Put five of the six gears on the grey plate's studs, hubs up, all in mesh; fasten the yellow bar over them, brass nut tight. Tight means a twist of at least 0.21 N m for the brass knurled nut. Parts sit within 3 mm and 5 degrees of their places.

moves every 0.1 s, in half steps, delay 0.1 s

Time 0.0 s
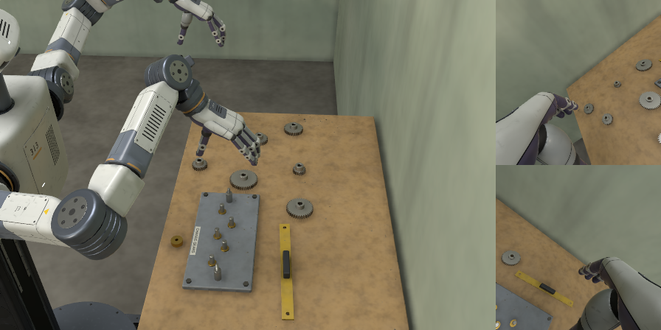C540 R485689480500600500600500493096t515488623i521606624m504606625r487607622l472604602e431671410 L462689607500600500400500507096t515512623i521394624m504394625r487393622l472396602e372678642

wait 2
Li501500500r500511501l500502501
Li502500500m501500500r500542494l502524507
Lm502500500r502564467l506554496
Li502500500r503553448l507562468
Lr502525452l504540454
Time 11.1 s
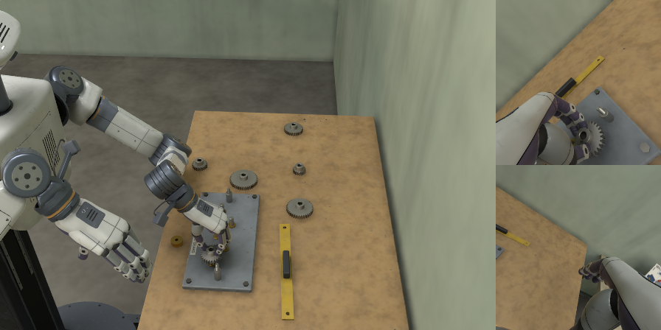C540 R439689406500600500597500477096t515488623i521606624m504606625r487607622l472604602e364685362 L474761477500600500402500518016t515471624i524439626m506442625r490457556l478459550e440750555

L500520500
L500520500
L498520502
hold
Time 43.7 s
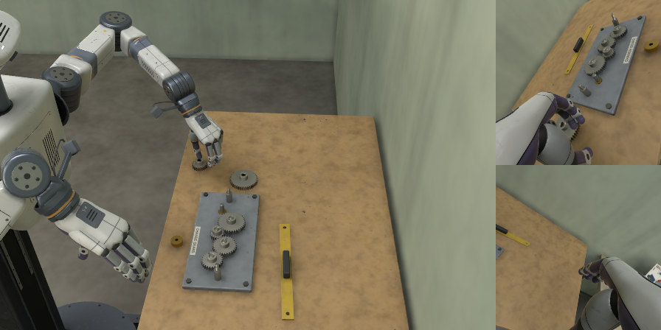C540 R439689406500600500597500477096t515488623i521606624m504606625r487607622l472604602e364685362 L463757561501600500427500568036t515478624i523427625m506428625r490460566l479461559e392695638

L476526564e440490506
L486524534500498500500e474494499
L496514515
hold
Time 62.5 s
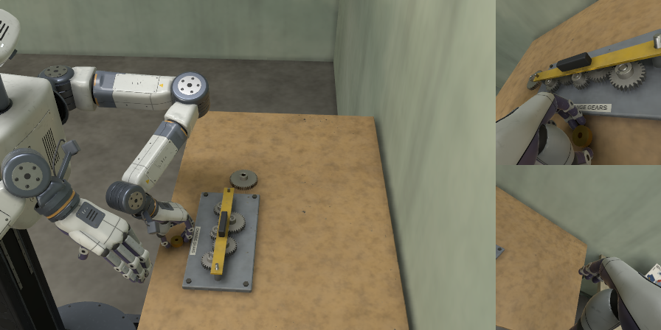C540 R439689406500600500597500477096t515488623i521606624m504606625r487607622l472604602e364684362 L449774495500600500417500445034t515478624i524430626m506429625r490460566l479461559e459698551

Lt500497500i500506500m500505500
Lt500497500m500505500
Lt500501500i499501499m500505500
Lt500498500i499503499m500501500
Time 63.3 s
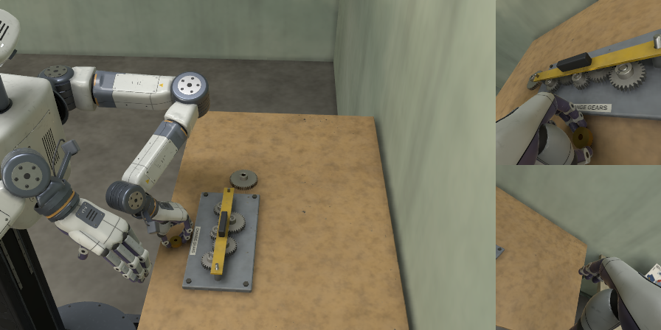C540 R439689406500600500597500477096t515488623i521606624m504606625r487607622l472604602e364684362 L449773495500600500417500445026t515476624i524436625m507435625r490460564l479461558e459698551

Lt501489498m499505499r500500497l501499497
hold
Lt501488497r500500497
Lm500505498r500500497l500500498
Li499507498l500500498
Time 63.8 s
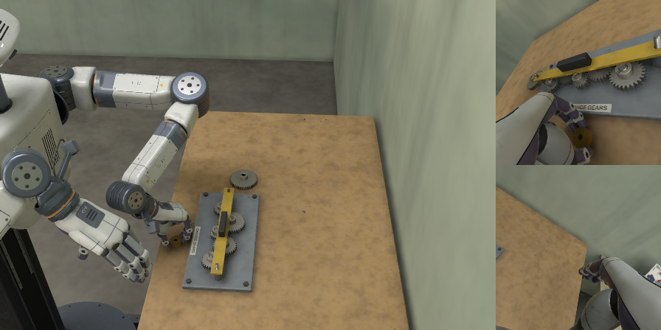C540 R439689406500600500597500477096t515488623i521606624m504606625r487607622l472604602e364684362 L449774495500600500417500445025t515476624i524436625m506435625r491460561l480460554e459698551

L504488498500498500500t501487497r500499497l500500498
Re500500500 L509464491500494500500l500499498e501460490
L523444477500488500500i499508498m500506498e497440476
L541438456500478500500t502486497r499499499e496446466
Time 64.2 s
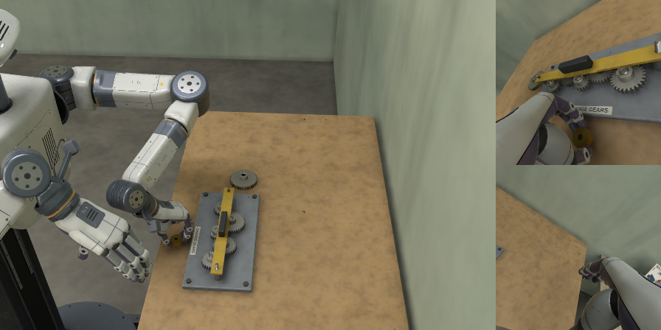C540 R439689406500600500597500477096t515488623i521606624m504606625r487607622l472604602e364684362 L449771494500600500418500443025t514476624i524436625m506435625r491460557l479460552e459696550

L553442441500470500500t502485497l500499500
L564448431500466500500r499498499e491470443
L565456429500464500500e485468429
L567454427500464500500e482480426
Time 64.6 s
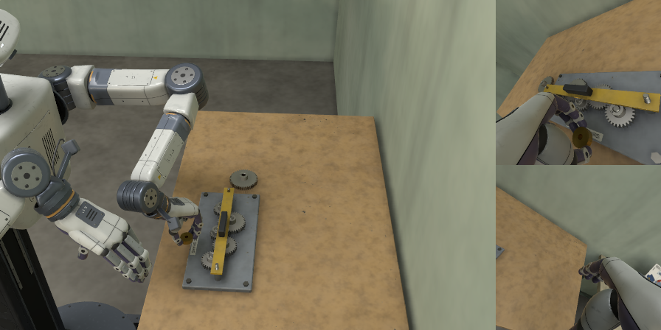C540 R439689406500600500597500477096t515488623i521606624m504606625r487607622l472604602e364684362 L459759484500600500430500429025t514475624i524436626m506435625r490459556l479459551e458687542

L565460427500464498500e483512430
L562472433500466498500e483538428
L553494445500470498500
L534520467500480500500
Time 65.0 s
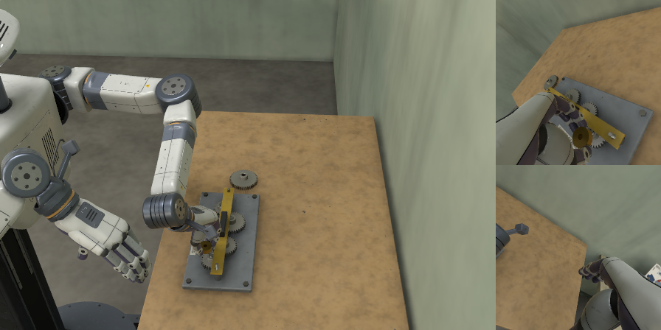C540 R439689406500600500597500477096t515488623i521606624m504606625r487607622l472604602e364684362 L472751469500600500450500414025t514475624i524436626m506435625r490458556l478458551e454688527

L516528484
hold
hold
L500500502498500498500
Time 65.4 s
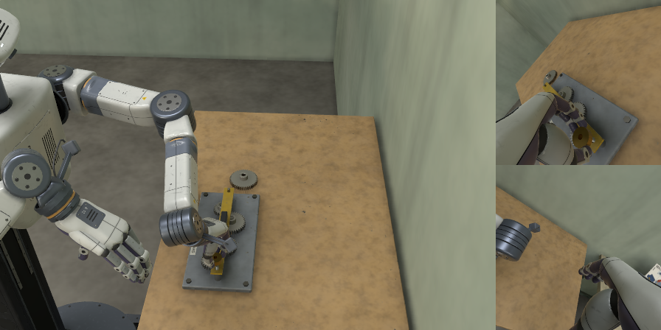C540 R439689406500600500597500477096t515488623i521606624m504606625r487607622l472604602e364684362 L477755464499600501458500409025t514475624i524436626m506435625r490458556l478458551e452692520

hold
hold
L502506500
L504514501e502518500
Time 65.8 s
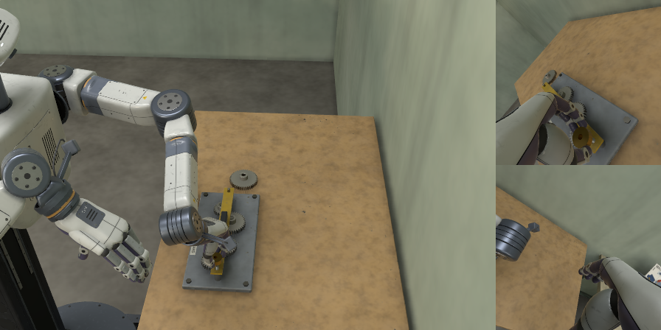C540 R439689406500600500597500477096t515488623i521606624m504606625r487607622l472604602e364684362 L477755464500600500458500409025t514475624i524436626m506435625r490458556l478458551e452692521

L502518502t503485496m499507497e502522500
Re502504500 L500516502e500524500
L498514498
L498514498
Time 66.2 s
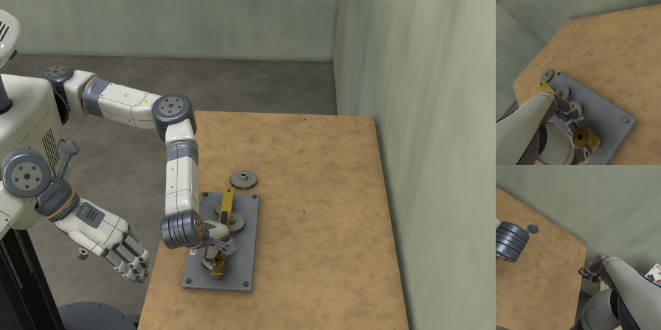C540 R439689406500600500597500477096t515488623i521606624m504606625r487607622l472604602e364685362 L478758464500600500458500409025t515475624i524436626m506435625r490458556l478458551e452696521

L498510498
hold
hold
L498504498500546500500t501484496i498510497m500508497e512498529
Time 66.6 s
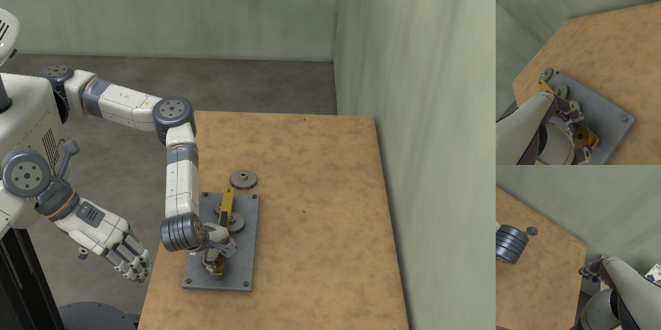C540 R439689406500600500597500477096t515488623i521606624m504606625r487607622l472604602e364684362 L477760464500600500458500409025t516475624i524436626m506435625r490458556l478458551e452698521

L500502498500592500500t501483496
L498502498500618500500t500483496i498511497
L498502500500622500500
L498502500500620500500
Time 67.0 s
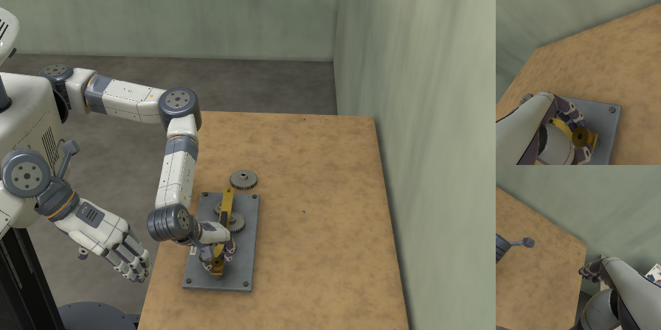C540 R439689406500600500597500477096t515488623i521606624m504606625r487607622l472604602e364684362 L477760464500600500419500441024t516475624i524436626m506435625r490458556l478458551e456695530

L498502500500618500500
L498502500500622500500e510484606
L498502502500618500500
L498502502500610500500e499490583
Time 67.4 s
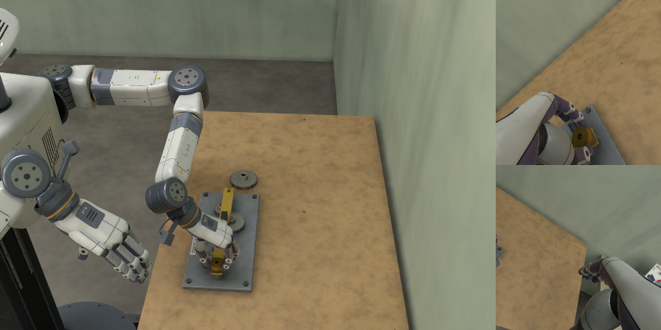C540 R439689406500600500597500477096t515488623i521606624m504606625r487607622l472604602e364684362 L477760464500600500402500520024t516475624i524436626m506435625r490458556l478458551e459691550

L498502502500602502500
L498502502500592502500t499484496
L501502504498582500500
L501502504498572500500
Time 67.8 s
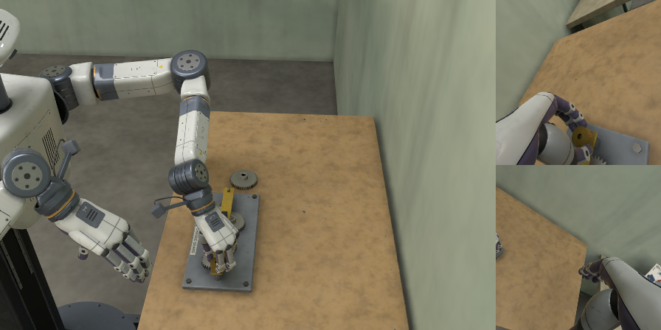C540 R439689406500600500597500477096t515488623i521606624m504606625r487607622l472604602e364685362 L477760464500600501440499580024t515474624i524436626m506435625r490458556l478458551e459689563

L502502504498568500500
L504502501500568500500
L504502501500570500500e500572498
L502502502500570500500e498594486
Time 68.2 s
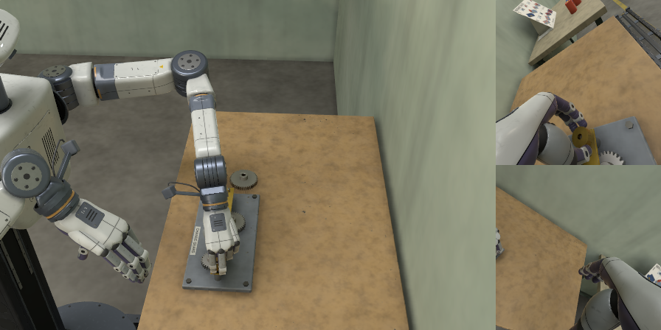C540 R439689406500600500597500477096t515488623i521606624m504606625r487607622l472604602e364685362 L477760464501600500485500599024t515475624i524436626m506435625r490458556l478458551e459692566

L504502501500580502500e495598462
L504502501500598502500
L504502501500610502500
L504502501500618500500
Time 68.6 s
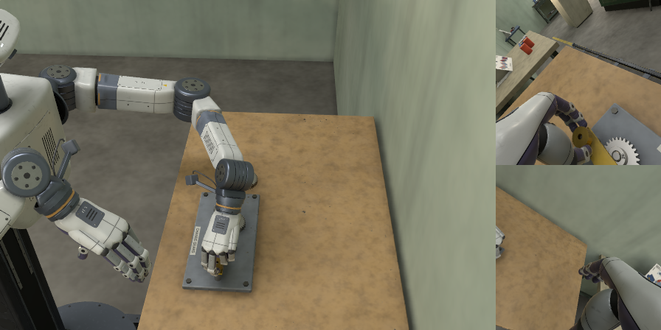C540 R439689406500600500597500477096t515488623i521606624m504606625r487607622l472604602e364685362 L477760464501600500541499591024t515475624i524436626m506435625r490458556l478458551e458709559

L504502499500622500500t500491498i499505499m500504499
L502502500500620502500t499500500i500501500m500501500e477472352
L502502500502570502500t500502500i500498500m500498500e484466409
L502502500502480500500t499504500i500496500m500496500
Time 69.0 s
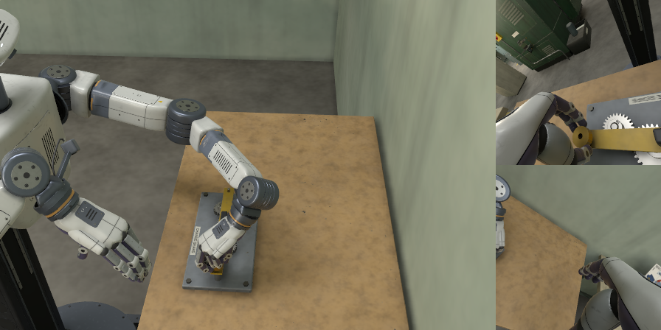C540 R439689406500600500597500477096t515488623i521606624m504606625r487607622l472604602e364685362 L477760464500600499595500531026t516475624i524435626m506435625r490458556l478458551e456708534

L504502503502412500500t500504500i500492499m500493500r500501502l500501502e522506606
L503498506500384500500i499493499m500495500r500503503l500502504
L501498504498382500500t500499500i500496499r500502506l500501503e511500630
L498498500498388500500t500498500i499500500r500501504l501501505e504480612
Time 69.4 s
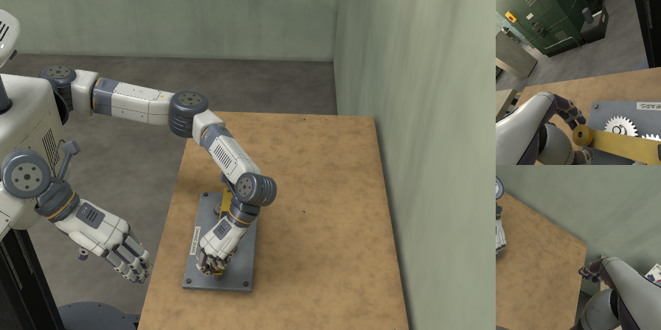C540 R439689406500600500597500477096t515488623i521606624m504606625r487607622l472604602e364685362 L478760464501600501576499565036t515480625i524428626m506429625r490459558l478459553e458707546

L498498498498396500500i500501500e501462587
L498498498498410500500i500501500r500500502l501501504
L500498500498422500500r500500502l500500502e499446538
L500498500498426500500r500500502l500500502
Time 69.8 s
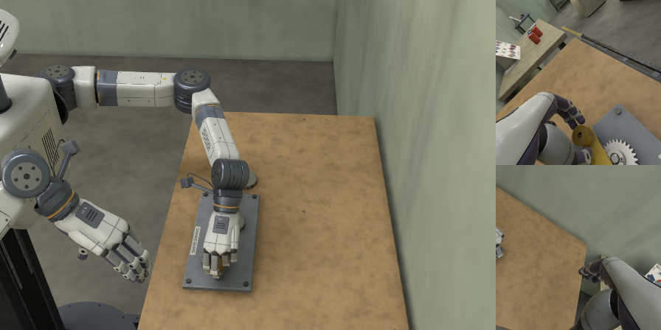C540 R439689406500600500597500477096t515488623i521606624m504606625r487607622l472604602e364685362 L477760464501600501514499599035t515478625i524428625m506428625r490460562l479461558e459701564

L500498500498428500500r500500502l500500501e499458510
L498500498498428500500r500500502e501500506
Re496496499 L498500500500428500500e502530502
L500500500500420500500
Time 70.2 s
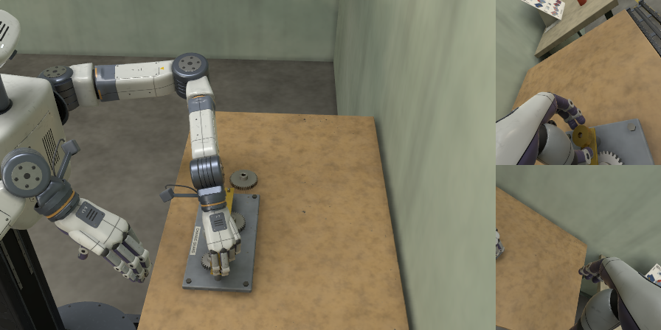C540 R439689406500600500597500477096t515488623i521606624m504606625r487607622l472604602e364685362 L477760464500600501464500593035t515478625i524428625m506428625r490460565l478461559e459694567

L502498500500408500500
L502500498500396500500
L502500498500386498500
L500500498500382498500e499514401
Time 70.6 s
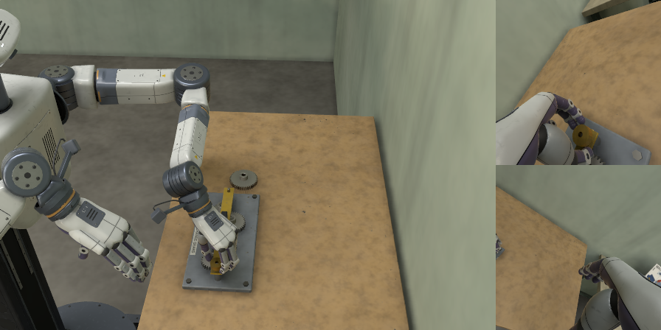C540 R439689406500600500597500477096t515488623i521606624m504606625r487607622l472604602e364684362 L477760465499600500417499555035t515478625i524428625m506428625r490460566l479461559e459699561

L500502498502380500500
L500500500502380500500e486520391
L498502500502378502500e481496385
L498502500502380502500t500490500i500509500m501509500e476480392
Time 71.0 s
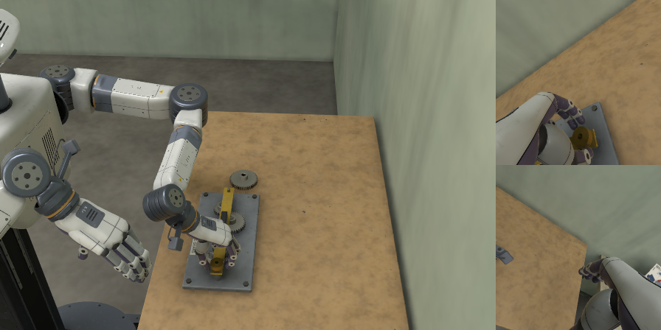C540 R439689406500600500597500477096t515488623i521606624m504606625r487607622l472604602e364684362 L477760464500600499403500476035t515478625i524428625m506428625r490460566l479461559e458703542

L500498498502380502500t500496500i500501500m500501500e471492399
L498498500502416502500t501491498i499504499m500504499r500499498l500500498e477498434
L498500502502500502500t502486496i499503499m500504498r500500497l501500497
L500498502502576500500t502485495i499506498m500508497e518468548
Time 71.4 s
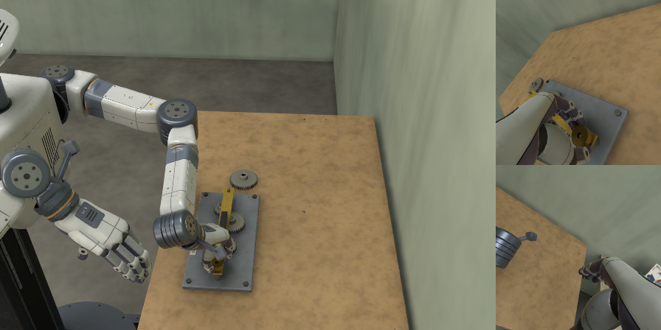C540 R439689406500600500597500477096t515488623i521606624m504606625r487607622l472604602e364684362 L477760464500600499447499416028t515474625i524431625m506431625r490460565l478461559e453701524

L501498504500614500500t501485496i499508498m500509497r500500497l501499497
L502498502500620500500m500509497r500500497e526462591
L502498502500620500500l500500498
L502498500500620500500t499484496i500506499m500507498r500500497l500500498e514468605
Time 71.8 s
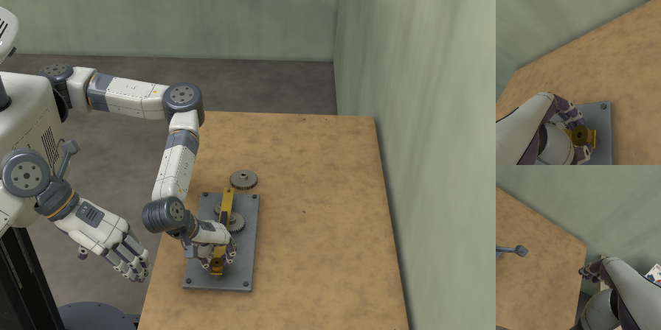C540 R439689406500600500597500477096t515488623i521606624m504606625r487607622l472604602e363684362 L477760464500600500406500465025t516473624i523433625m506433625r490460561l479460555e458695537

L500498502500622500500l500500498
L500498502500618500500e502488595
L502498500498610500500r500499498l500499498
L500500500498600500500e495478557
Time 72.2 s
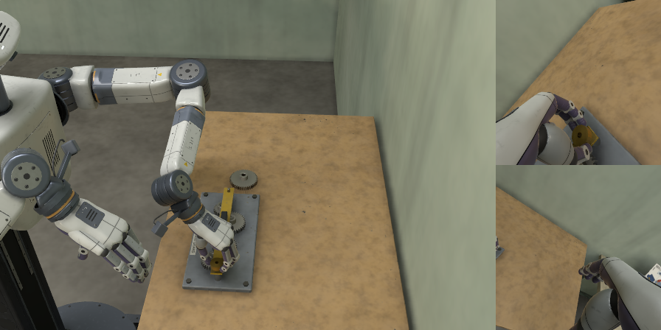C540 R439689406500600500597500477096t515488623i521606624m504606625r487607622l472604602e364684362 L477760464500600501411499545025t516473624i524433625m506433625r490460559l479460553e459691556

L500500500498588500500
L502498500498578500500m500508497r500499499l500499499
L502498500498572502500
L502498500498568500500
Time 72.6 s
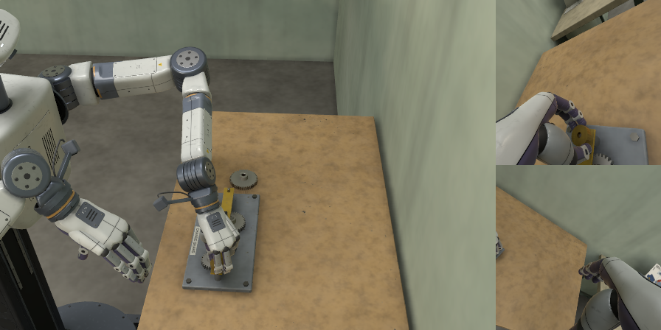C540 R439689406500600500597500477096t515488623i521606624m504606625r487607622l472604602e364684362 L477760464500600501455499589024t515472624i524433625m506432625r490459557l478459552e459688565

L502498498498568500500r499499499e502554504
L502498498500570500500e500578498
L502498498498572500500e498594482
L502498498500586500500e496592452
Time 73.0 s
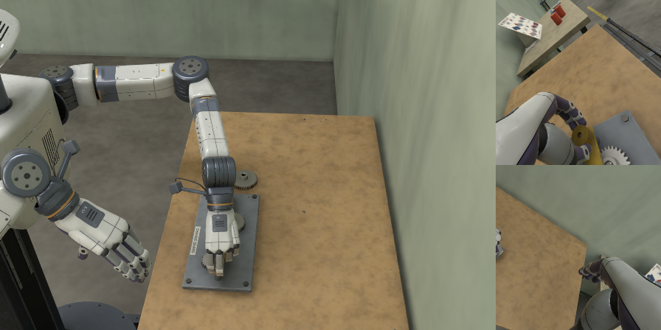C540 R439689406500600500597500477096t515488623i521606624m504606625r487607622l472604602e364684362 L477760464500600501501499600025t515473624i524434625m506433625r490458556l478458551e459697566

L502498498500602500500
L500500498500614500500
L500498498500618500500t499487496m500507497r500499500
L500498498500620500500t499495498i499502499m500503499
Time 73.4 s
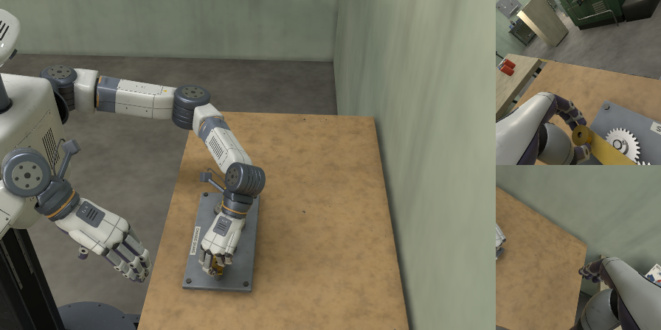C540 R439689406500600500597500477096t515488623i521606624m504606625r487607622l472604602e364684362 L477760464500600500563500578024t515472624i524433625m506433625r490458556l478458551e458710552

L500498498502618500500t500501500i500499500m500499500r500501500e473470352
L498498498502582500500t500503500i500497500m500497500r500501500
L498496498502538500500t500504500i500496500m500496500
Lm500497500
